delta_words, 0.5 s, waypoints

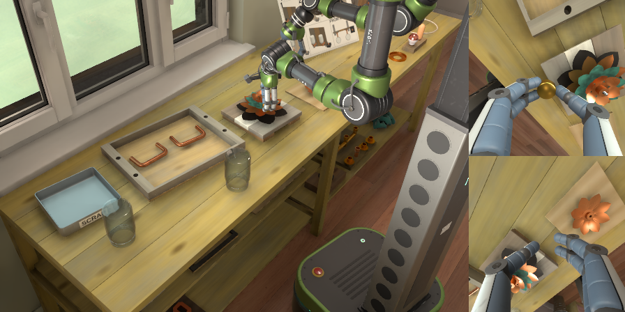R 227 893 1650, 1 100 0, 100 -1 6, 23, tips 0 -20 145, 12 19 147, -12 19 147. L 120 904 1348, 0 100 0, -21 0 98, 21, tips 0 21 145, 12 -17 147, -12 -17 147. Base. Camera 1059, 1 64 76, 100 -1 0

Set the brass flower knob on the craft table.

R left 82 down 5 near 120 ccw 14 close 1t500500500i500500500m500500500 L right 6 down 84 near 85 tipaway 0 close 15t500491497i500506498m500507498 B500500500
